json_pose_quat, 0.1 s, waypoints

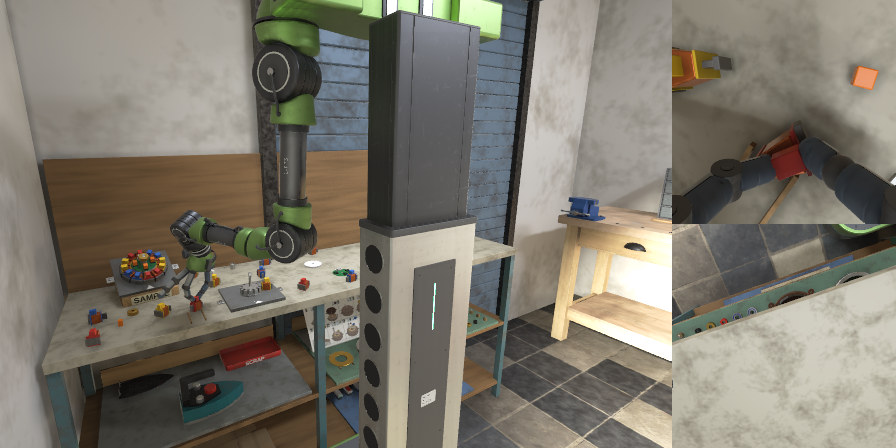R 267 -480 252, 0 0 -100, 25 97 0, 126, tips 0 -75 146, 12 74 147, -12 74 147. L 408 426 44, 5 28 -96, 43 -87 -23, 57, tips 0 17 146, 12 -104 128, -12 -10 143. Base. Camera -714 556 519, 84 -48 -23, -50 -87 -1
{"right": {"position": [0.267, -0.480, 0.252], "rotation": [0.000, 0.124, 0.992, 0.001], "gripper": 0.126, "thumb": [0.000, -0.075, 0.146], "index": [0.012, 0.074, 0.147], "middle": [-0.012, 0.074, 0.147]}, "left": {"position": [0.408, 0.426, 0.044], "rotation": [0.134, -0.966, -0.216, -0.056], "gripper": 0.057, "thumb": [0.000, 0.017, 0.146], "index": [0.012, -0.104, 0.128], "middle": [-0.012, -0.010, 0.143]}, "base": [0.000, 0.000, 0.000]}

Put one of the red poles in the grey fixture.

{"right": {"position": [0.268, -0.480, 0.252], "rotation": [0.005, 0.128, 0.992, 0.004]}, "left": {"position": [0.408, 0.426, 0.068], "gripper": 0.042, "thumb": [0.000, 0.007, 0.143], "index": [0.012, -0.103, 0.129], "middle": [-0.012, 0.000, 0.139]}}
